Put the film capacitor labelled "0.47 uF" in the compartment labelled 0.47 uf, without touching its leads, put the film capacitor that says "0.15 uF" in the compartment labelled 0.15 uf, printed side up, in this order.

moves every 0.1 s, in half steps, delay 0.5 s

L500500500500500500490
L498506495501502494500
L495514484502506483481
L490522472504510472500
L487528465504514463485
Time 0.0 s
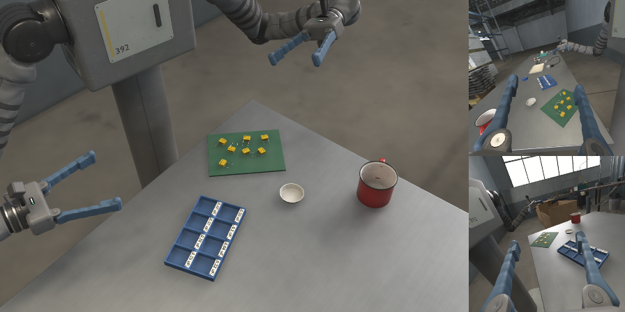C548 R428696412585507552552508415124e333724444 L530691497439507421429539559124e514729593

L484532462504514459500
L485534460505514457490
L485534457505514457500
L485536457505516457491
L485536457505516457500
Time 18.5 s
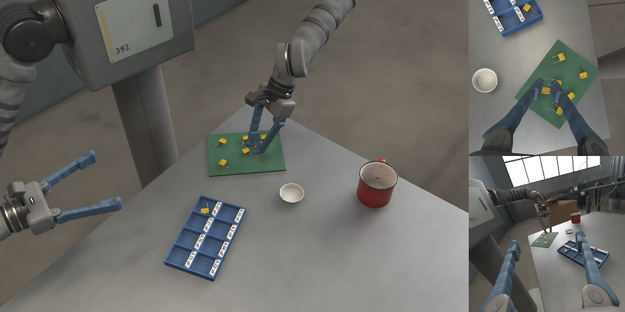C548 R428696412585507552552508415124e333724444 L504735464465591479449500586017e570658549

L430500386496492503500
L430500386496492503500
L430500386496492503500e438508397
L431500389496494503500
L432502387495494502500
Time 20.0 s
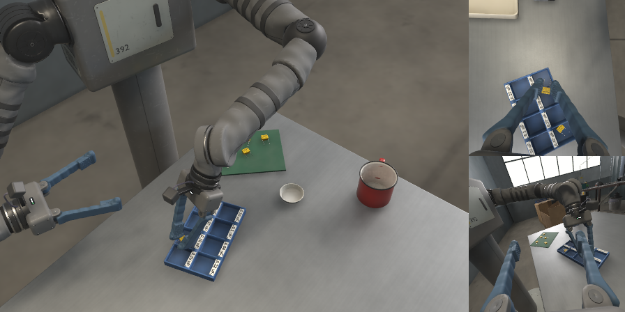C548 R428696412585507552552508415124e333724444 L460736394463589472438499579017e532665479

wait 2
L502512501
L502522501
L502528501
L500524500
L500516500
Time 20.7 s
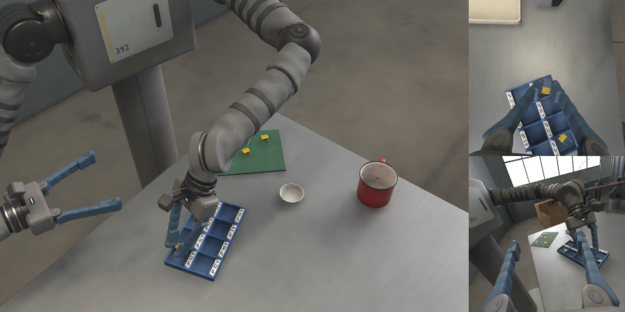C548 R428696412585507552552508415124e333724444 L459736392463588471438500578017e531666478

hold
hold
hold
L500500500500500500510
L500500500500500500505
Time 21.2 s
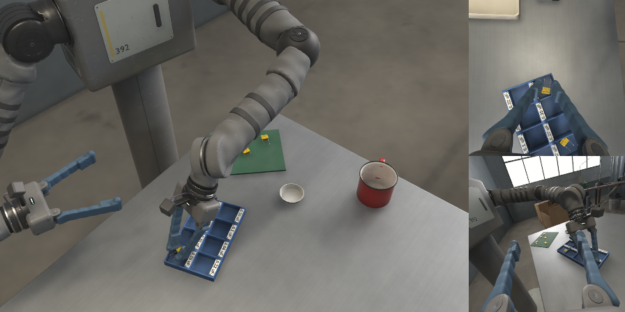C548 R428696412585507552552508415124e333724444 L459741392463588471438500578017e531669478

hold
hold
hold
hold
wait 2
L500480500
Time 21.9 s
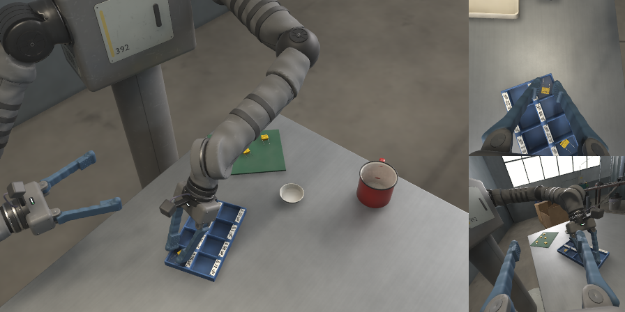C548 R428696412585507552552508415124e333724444 L459741392463588471438500578022e531669478

L501460503500500500525
L503428515
L505410532500500500540
L504402550500500500540
L505408557500500500540
L505428553502500501540
L503448540502502501540
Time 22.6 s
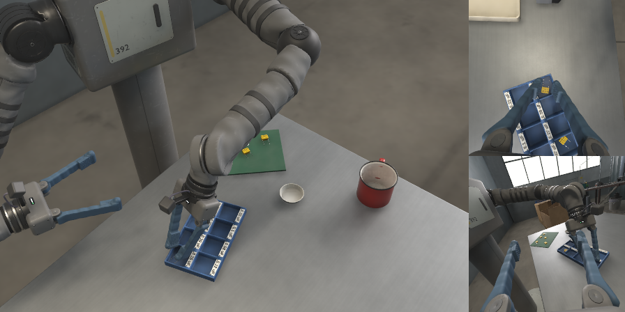C548 R428696412585507552552508415124e333724444 L459735393463588470437500578027e532665479

L503472524503502499517
hold
L501498503
hold
hold
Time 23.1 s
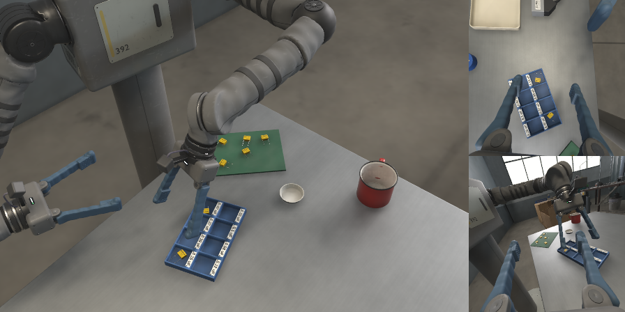C548 R428696412585507552552508415124e333724444 L460717403463588470437501578123e540654485

hold
hold
hold
hold
hold
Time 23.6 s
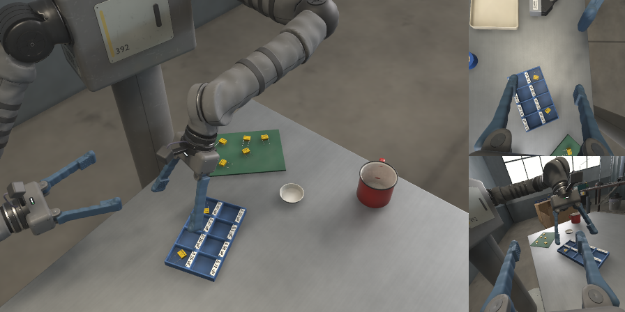C548 R428696412585507552552508415124e333724444 L460716404464589471438500578124e541653485

hold
hold
hold
hold
hold
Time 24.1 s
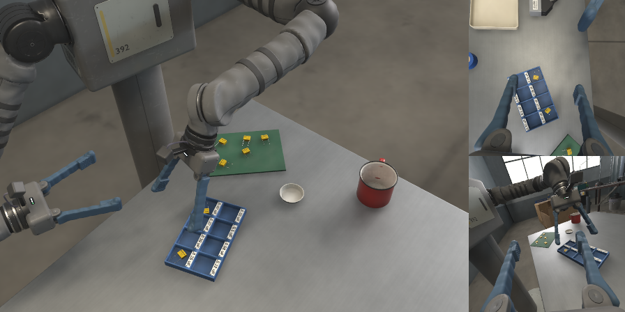C548 R428696412585507552552508415124e333724444 L460716404464589471438500578124e540653485

hold
hold
hold
hold
hold
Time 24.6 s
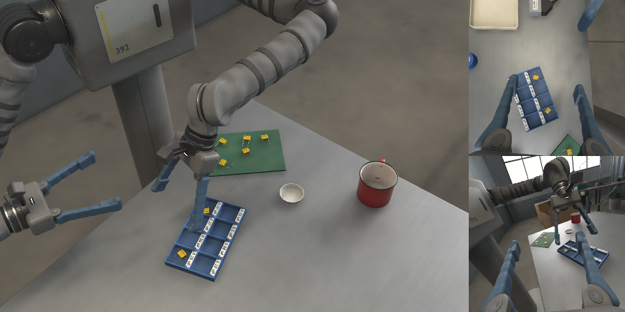C548 R428696412585507552552508415124e333724444 L460716404464589471438500578124e540653485

done
